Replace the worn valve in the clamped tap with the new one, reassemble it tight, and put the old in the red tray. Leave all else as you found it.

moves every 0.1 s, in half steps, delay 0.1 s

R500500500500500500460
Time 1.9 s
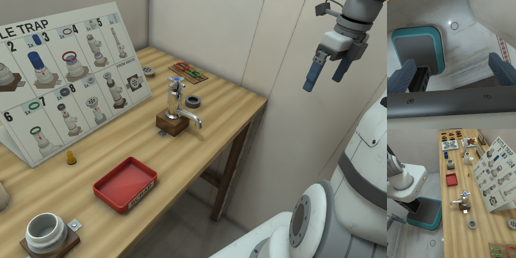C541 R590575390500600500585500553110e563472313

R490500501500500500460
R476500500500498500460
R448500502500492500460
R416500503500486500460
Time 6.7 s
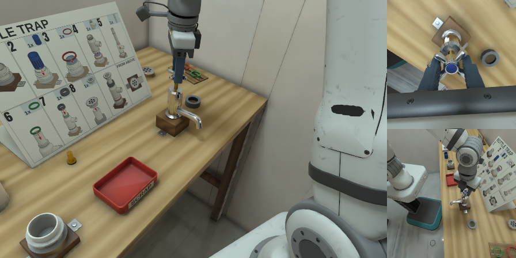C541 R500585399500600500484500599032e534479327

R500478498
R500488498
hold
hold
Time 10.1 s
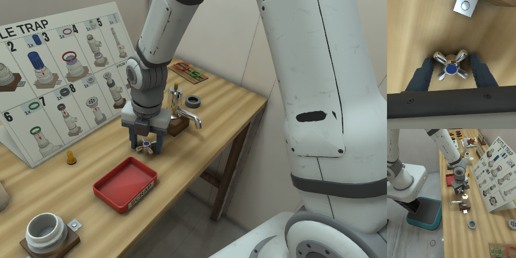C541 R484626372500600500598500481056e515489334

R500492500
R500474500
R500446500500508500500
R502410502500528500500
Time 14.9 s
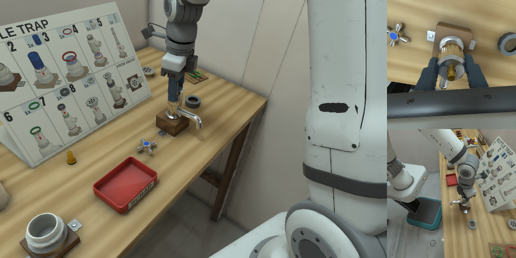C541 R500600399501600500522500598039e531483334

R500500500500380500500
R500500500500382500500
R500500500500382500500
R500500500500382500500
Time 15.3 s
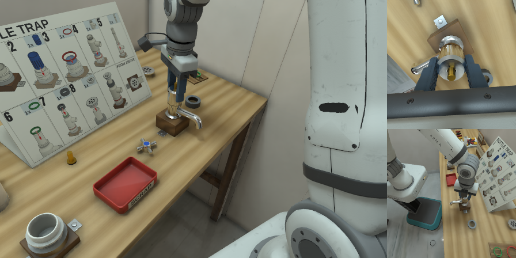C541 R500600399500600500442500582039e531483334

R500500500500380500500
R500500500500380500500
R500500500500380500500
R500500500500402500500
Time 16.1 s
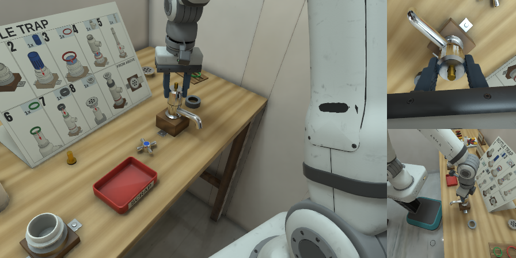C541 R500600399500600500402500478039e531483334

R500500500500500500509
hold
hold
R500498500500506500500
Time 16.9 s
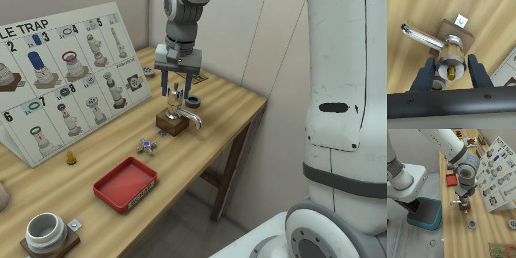C541 R500600399500600500401500515048e531483334

R500498500500618500500
R500500498500618500500
R500500500500618500500
R500500500500618500500
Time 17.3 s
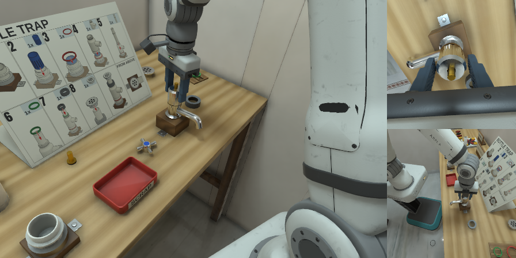C541 R500600399500600500444500583048e531483333

R500500500500618500500
R500500498500618500500
R500500500500618500500
R500498500500618502500
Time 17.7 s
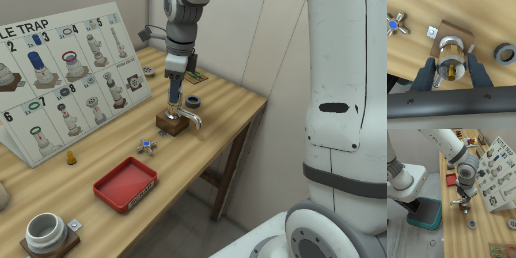C541 R500600399500600500523500597048e531483333

R500500500498618502500
R500500500498618500500
R500500500498618500500
R500500500500618500500
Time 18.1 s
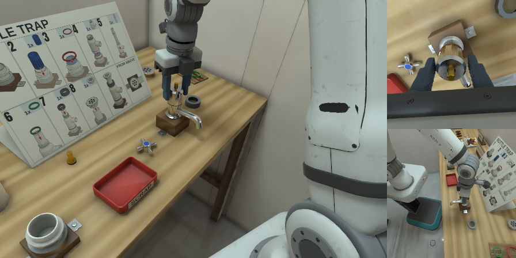C541 R500600399500600500587500549048e531483334

R502498500500618500500
R500498500500618500500
R500500500500618500500
R500500498500618500500
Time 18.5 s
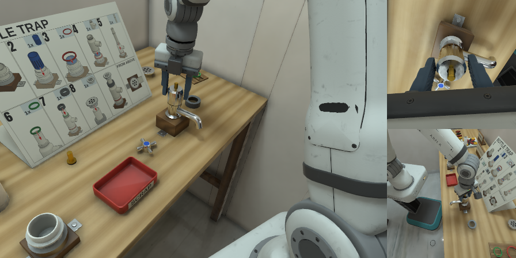C541 R500599399500600500595500469048e531483334

R500500500500618500500
R500500500500612500500
R500500500500576500500
R500500500500534500500
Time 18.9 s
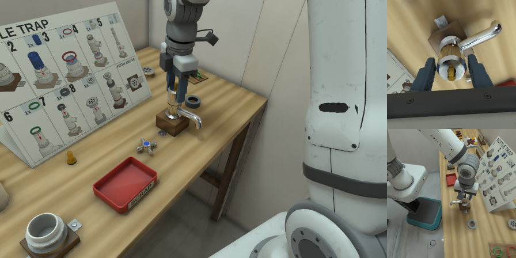C541 R500600399500600500545500410048e531483334

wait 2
R500500500500498500460
R500500498500500500460
R500498500500500500460
R500498500
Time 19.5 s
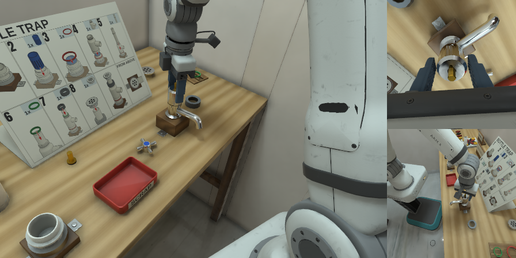C541 R500600399500600500538500408048e531483334

R500498500500500502460
hold
R500498500500494500500
R500498500500458500500
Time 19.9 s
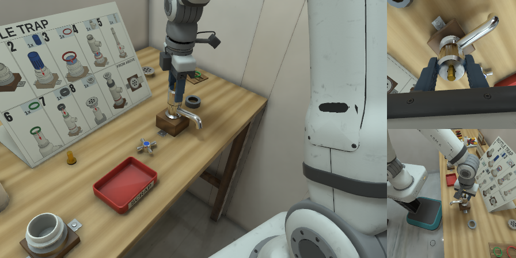C541 R500600399500600500538500407040e531483334

R500498500500416500500
R500498500502390500500
R500498500502382500500
R500498500500382500500
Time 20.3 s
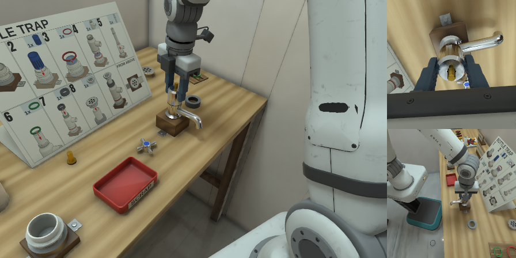C541 R500600399500600500577500436040e531483334

R500498500500382500500
R500498500502382500500
R500498500502382500500
R500498500500382500500
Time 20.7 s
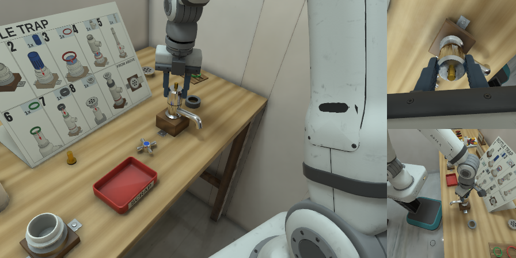C541 R500600399500600500599500513040e531483334

R500498500500382500500
R500498500500382500500
R500498500500382500500
R500498500500382500500
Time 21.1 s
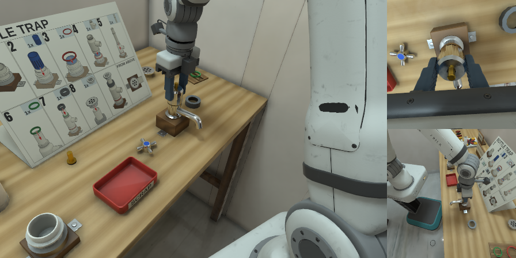C541 R500599399500600500558500582040e531483334

R500498500500382500500
R500498500500382500500
R500498500500382500500
R500498500500382500500
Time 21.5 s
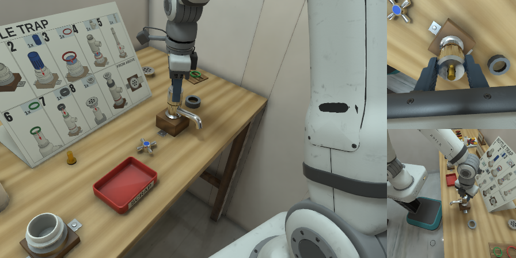C541 R500599399500600500479500598040e531483334

R500498500500382500500
R500498500500382500500
R500498500500382502500
R500498500500382502500
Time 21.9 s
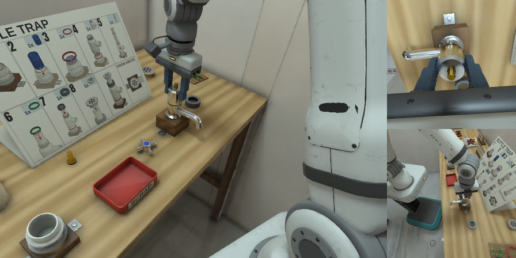C541 R500599399501600500414501551040e531483334

R500498500500386500500
R500498500500422500500
hold
R500498500500494502500
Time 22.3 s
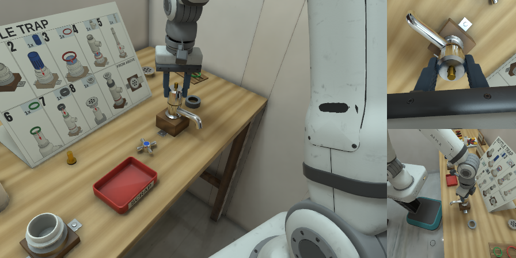C541 R500599399501600500402500480040e531483334

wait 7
R500496500500500502510
R500496500500500502508
hold
hold
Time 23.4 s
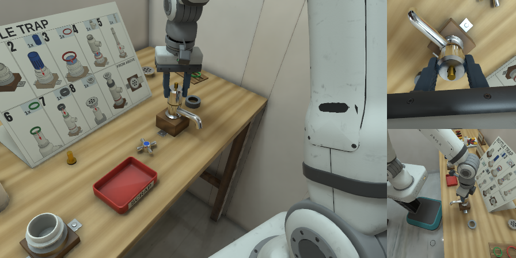C541 R500599399500600500403500478040e531483333

R502500500500500500500
hold
R500500498500520500500
R500500498500564500500
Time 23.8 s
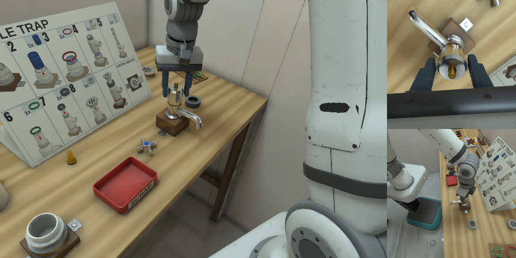C541 R500599399500600500402500478048e532483333

R500500500500600500500
R500500500500616500500
R500500500500618500500
R500500500500618500500
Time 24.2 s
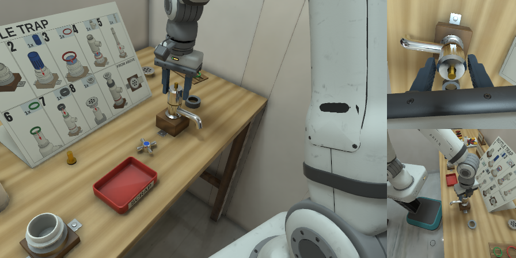C541 R500599399500600500406500535048e532483333

R500500500500618500500
R500500500500618500500
R500498500500618500500
R500498500500618502500
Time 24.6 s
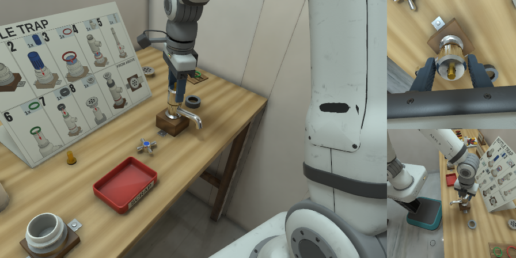C541 R500599399500600500472500596048e531483333

R500500500500618502500
R500500498498618500500
R500500500498618500500
R500500500500618500500
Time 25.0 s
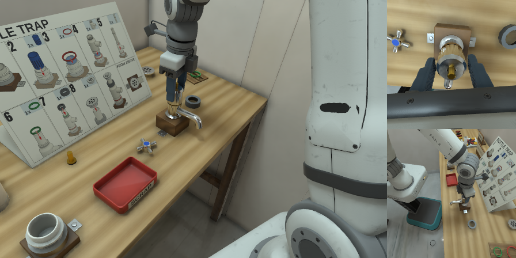C541 R500599399500600500552500585048e532483333

R502500500500618500500
R500498500500618500500
R500498500500618500500
R500500500500618500500
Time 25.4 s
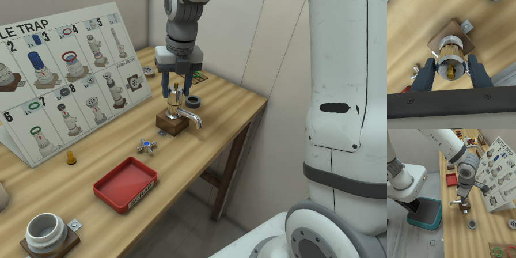C541 R500599399500600500598500520048e531483333

R500500500500618502500
R500500500500618502500
R500500500500618500500
R500498500498618500500
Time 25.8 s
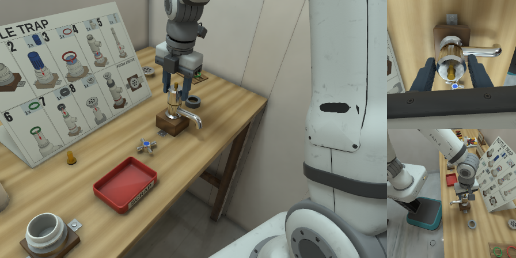C541 R500599399500600500581500441048e532483333

R500500500500596500500
R500500500500554500500
R500500498
hold
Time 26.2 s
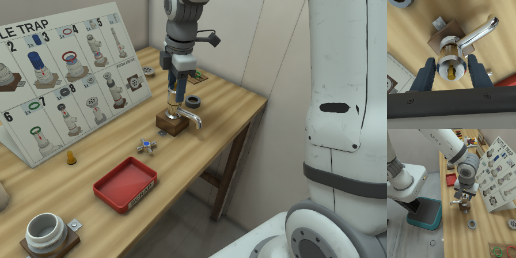C541 R500599399500600500538500408048e531483333

hold
hold
R500500500500500500460
R500500500500500500460
R500498500500500500460
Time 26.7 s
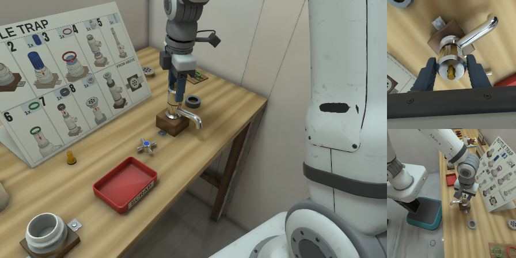C541 R500599399500600500538500408041e531483333

R500498500500500500490
R500498500500494500490
R500498500500458500490
R500498500500416500500
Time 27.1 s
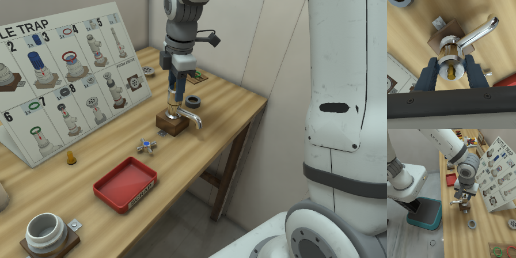C541 R500599399500600500539500408040e531483333

R500498500500390500500
R500498500500382500500
R500498500500382500500
R500498500500382500500
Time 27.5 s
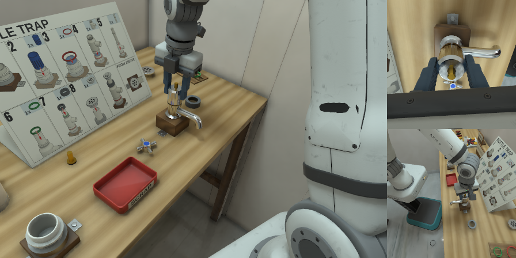C541 R500599399500600500588500453040e531483333

R500498500500382500500
R500498500500382500500
R500498500500382500500
R500498500500382500500
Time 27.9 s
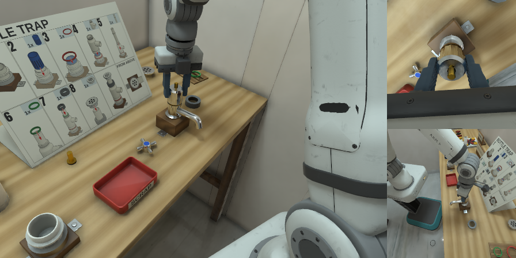C541 R500599399500600500590500543040e531483333

R500498500500382500500
R502498500500382500500
R502498500500382500500
R502498500500382500500
